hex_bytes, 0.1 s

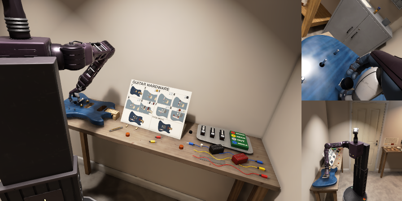R -501 574 1080, 0 100 1, -98 0 19, 29, tips 12 18 104, 20 60 105, 6 60 105, -8 34 55, -18 33 50. Base. Camera 657, 3 44 90, 100 -7 0

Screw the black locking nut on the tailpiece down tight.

80B80E7FD7EE80357AA1F800800800800800800800800800800800800800800800800800800
